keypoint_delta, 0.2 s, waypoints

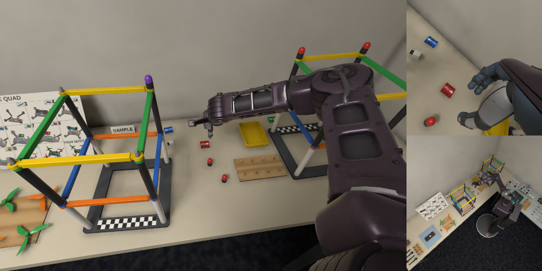R 19 516 502, 1 100 0, -15 0 99, 36, tips 12 15 104, 20 63 105, 5 64 105, -8 34 55, -18 33 50. Base. Head -23 47. Camera 1482, 0 73 68, 100 0 0

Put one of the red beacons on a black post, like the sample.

R506558497497500505500500496t500499500i500501500m500500500r500500500l500500500 B500500500 E500501
